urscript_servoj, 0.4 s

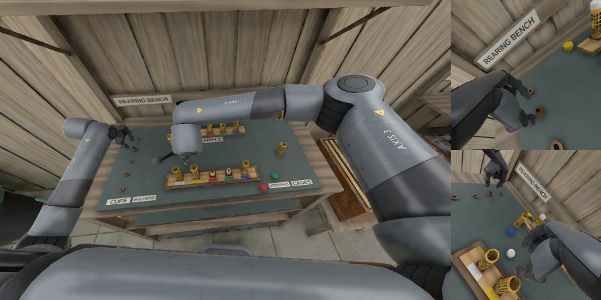R joints 91 23 -85 95 -125 64 -105, 448 175 140, 0 0 -100, 89 46 0, 38, tips 17 20 124, 26 74 125, 6 74 125, -13 40 66. L joints 2 43 6 99 36 -66 13, 554 487 78, 0 -1 -100, -99 -16 0, 18, tips 17 -23 124, 26 -70 125, 6 -44 75, -13 -40 67. Torso joints 734. Base. Head 3 53. Camera 123 4 620, 60 3 -80, 5 -100 0
servoj([1.5797, 0.3947, -1.4817, 1.6579, -2.1851, 1.1151, -1.8406]) # right
rq_move(153) # right
set_thumb([0.017, 0.020, 0.124]) # right
set_index([0.026, 0.074, 0.125]) # right
set_middle([0.006, 0.074, 0.125]) # right
set_ring([-0.013, 0.040, 0.066]) # right
servoj([0.0344, 0.7457, 0.1096, 1.7340, 0.6321, -1.1606, 0.2184]) # left
rq_move(208) # left
set_thumb([0.017, -0.023, 0.124]) # left
set_index([0.026, -0.070, 0.125]) # left
set_middle([0.006, -0.044, 0.075]) # left
set_ring([-0.013, -0.040, 0.067]) # left
set_torso([0.734])
set_base([0.000, 0.000, 0.0000])
set_head([0.0542, 0.9244])

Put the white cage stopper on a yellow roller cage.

servoj([1.5130, 0.2997, -1.5205, 1.4137, -2.1652, 0.9228, -2.0604]) # right
rq_move(154) # right
set_middle([0.006, 0.075, 0.125]) # right
set_ring([-0.013, 0.040, 0.067]) # right
servoj([0.0345, 0.7466, 0.1106, 1.7358, 0.6329, -1.1623, 0.2191]) # left
set_middle([0.006, -0.044, 0.074]) # left
set_ring([-0.013, -0.040, 0.066]) # left
set_base([0.000, 0.000, -0.0002])
set_head([0.0572, 0.9242])
